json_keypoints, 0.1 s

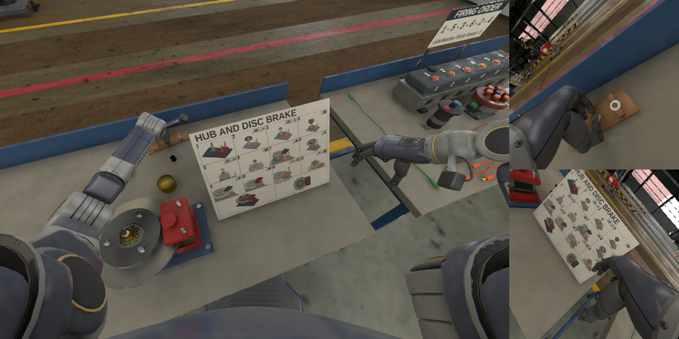R 379 -309 210, 0 0 -100, 70 71 0, 82, tips 15 -2 125, 24 95 126, 6 95 126, -10 40 66, -22 39 59. L 656 363 10, 4 3 -100, -86 -50 -5, 7, tips 18 -30 106, 18 -62 108, 6 -43 70, -10 -40 63, -21 -39 56. Base. Head 0 57. Camera 102 -1 654, 54 0 -84, 0 -100 0
{"right": {"points": [379.1, -308.5, 330.0, 343.4, -345.1, 210.0, 415.2, -272.5, 209.9], "thumb": [14.9, -1.8, 124.6], "index": [23.5, 95.2, 125.7], "middle": [6.1, 95.2, 125.6], "ring": [-9.9, 39.9, 65.6], "little": [-21.6, 39.2, 59.4]}, "left": {"points": [650.4, 360.0, 130.1, 644.0, 356.3, 9.6, 667.6, 370.0, 11.0], "thumb": [18.0, -30.3, 106.5], "index": [18.0, -61.9, 108.3], "middle": [6.1, -43.3, 70.5], "ring": [-9.7, -40.0, 62.5], "little": [-20.8, -39.3, 56.2]}, "base": [0.0, 0.0, 0.000], "head": [0.002, 0.999]}

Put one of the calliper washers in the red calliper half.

{"right": {"points": [379.5, -308.2, 329.9, 343.8, -344.7, 210.0, 415.5, -272.3, 209.9], "thumb": [14.9, -2.6, 124.8], "index": [23.6, 95.2, 125.7], "middle": [6.1, 95.0, 125.6], "ring": [-10.0, 39.9, 65.5], "little": [-21.4, 38.8, 59.0]}, "left": {"points": [650.4, 360.3, 128.2, 647.0, 358.5, 7.9, 664.2, 368.5, 8.9], "thumb": [18.1, -32.1, 105.5], "index": [18.9, -56.9, 106.6], "middle": [6.1, -43.3, 67.4], "ring": [-9.7, -40.0, 59.5], "little": [-20.8, -39.2, 54.8]}}
